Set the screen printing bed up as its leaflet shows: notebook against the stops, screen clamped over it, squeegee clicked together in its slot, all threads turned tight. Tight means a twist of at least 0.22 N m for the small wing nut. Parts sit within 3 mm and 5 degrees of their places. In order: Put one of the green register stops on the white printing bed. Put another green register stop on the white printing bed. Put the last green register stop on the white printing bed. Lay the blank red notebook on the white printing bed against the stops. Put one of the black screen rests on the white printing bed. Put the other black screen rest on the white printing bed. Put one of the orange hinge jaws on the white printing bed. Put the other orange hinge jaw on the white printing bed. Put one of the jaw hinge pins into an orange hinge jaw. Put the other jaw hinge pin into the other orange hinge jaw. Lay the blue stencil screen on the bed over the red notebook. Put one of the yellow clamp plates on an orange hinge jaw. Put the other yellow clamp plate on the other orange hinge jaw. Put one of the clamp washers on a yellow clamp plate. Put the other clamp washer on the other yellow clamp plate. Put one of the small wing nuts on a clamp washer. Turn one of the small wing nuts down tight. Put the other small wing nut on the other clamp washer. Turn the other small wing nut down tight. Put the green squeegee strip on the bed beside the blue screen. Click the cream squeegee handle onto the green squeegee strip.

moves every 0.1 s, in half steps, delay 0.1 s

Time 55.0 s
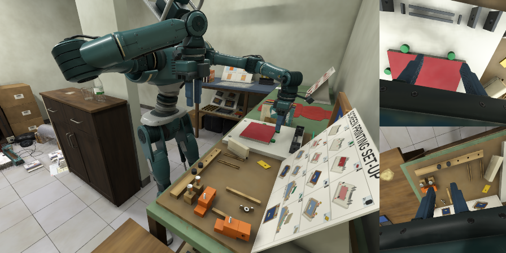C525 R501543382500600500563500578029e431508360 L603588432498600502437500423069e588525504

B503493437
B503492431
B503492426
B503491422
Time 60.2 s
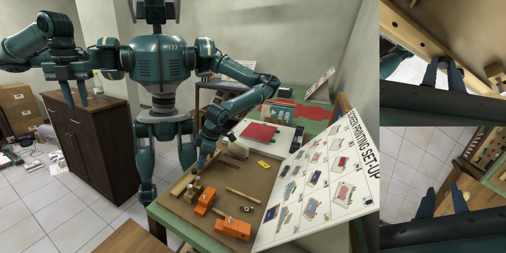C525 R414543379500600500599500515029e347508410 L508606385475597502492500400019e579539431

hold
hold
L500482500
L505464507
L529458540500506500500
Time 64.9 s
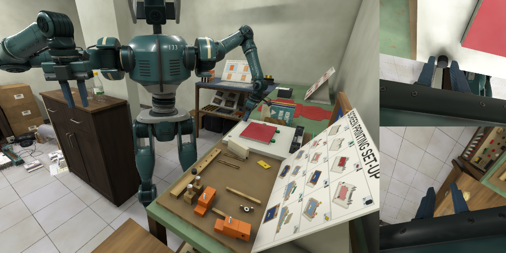C525 R414543379500600500599500515029e347508410 L584602496480597515443501418029e574487525

L502468498e481488513
hold
hold
hold
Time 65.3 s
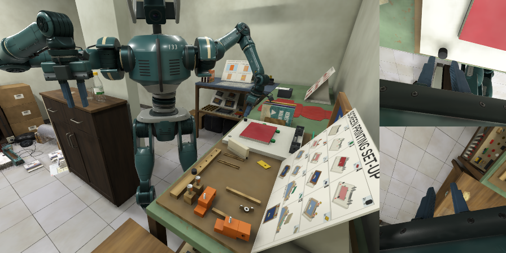C525 R413543379500600500599500515029e347508410 L584595495480597515443501418029e570484527

hold
B505495498
B513487495
B520479493
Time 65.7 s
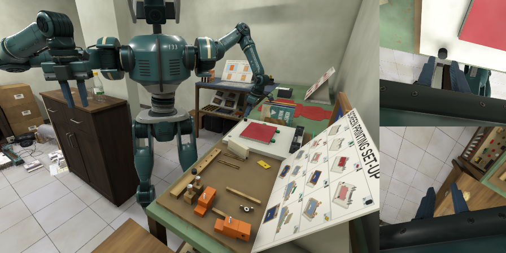C525 R413543378500600499599500515029e346508409 L584596495479597515443501418029e570484526

B523475492
B522476492
B516483494
B507492497
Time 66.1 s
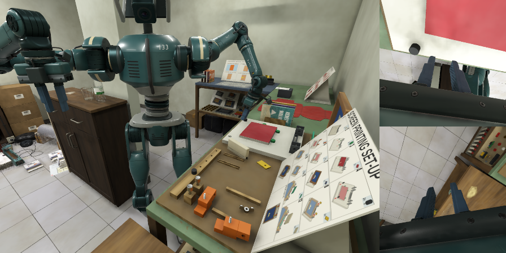C525 R402543369500600500599500512029e336508402 L575595481480597516441501419029e563484513

hold
hold
hold
hold
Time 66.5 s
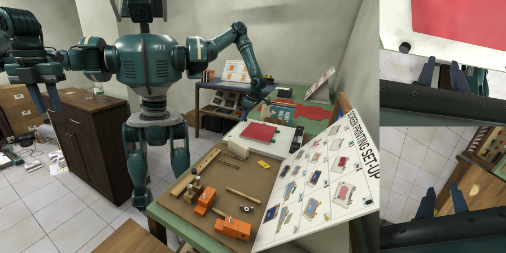C525 R400543367500600500599500512029e334508400 L574596479480597516441501420029e561484511

hold
hold
L484486477500500500505
L464474451
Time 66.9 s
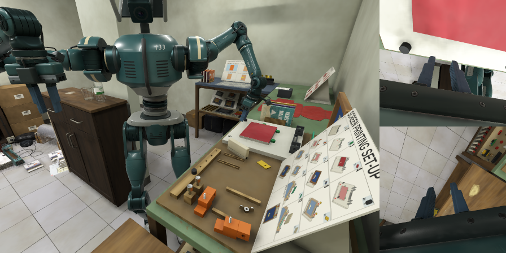C525 R400543367500600500599500512029e334508400 L574596479480597516441501420029e561484511

L445478423
L432490406e539520466
L427498399e553538453
L427500397e560550440
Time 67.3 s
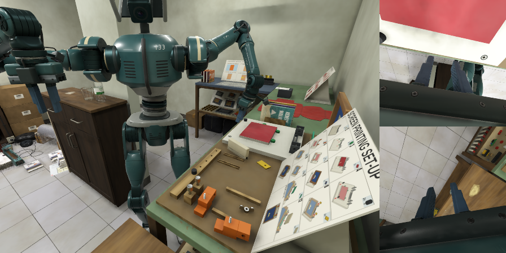C525 R400543367500600500599500512029e334508400 L565592466480597516441501420034e566485506

L425500397502498500500e565562424
L427500397e562572416
L427500397
L427500397
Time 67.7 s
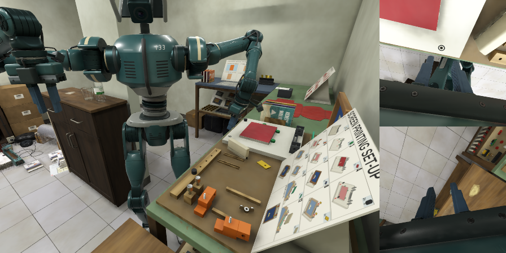C525 R400543367500600500599500512029e334508400 L548592441480597516441502419034e579497491

L429502398
L428500395
L427500397
L425500397
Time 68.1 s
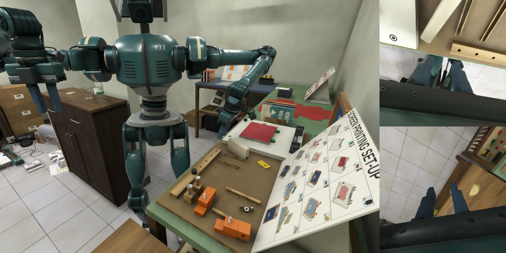C525 R400543367500600500599500512029e334508400 L533592418480597516442501419034e587515465

L427500397
L427500397e462546375
L428502395
L429506402
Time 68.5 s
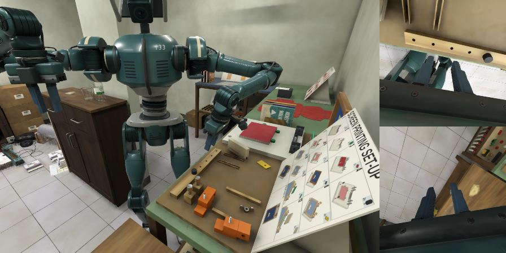C525 R400543367500600500599500512029e334508400 L519592398479597516442501419034e582529438

L439520424
L454532451
L476526477
L493510493498498500500
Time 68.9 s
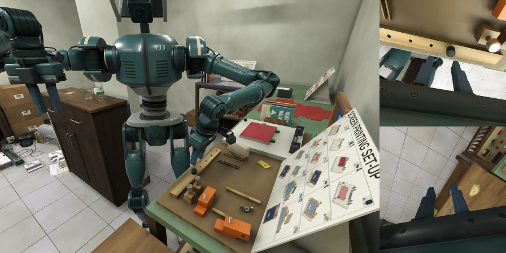C525 R400543367500600500599500512029e334508400 L504596379479597516442501419034e571536419

hold
L502500502500500500500
L500504500
L499522496
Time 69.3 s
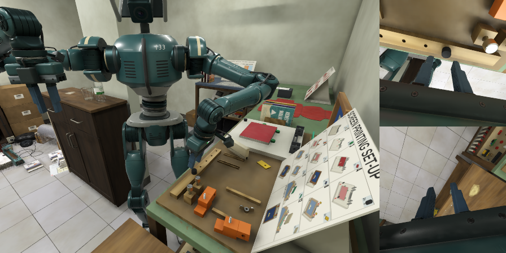C525 R400543367500600500599500512029e334508400 L503598378480597515443501418034e570536418

L497540493498498502500
L496540497
L496530499
L498516502
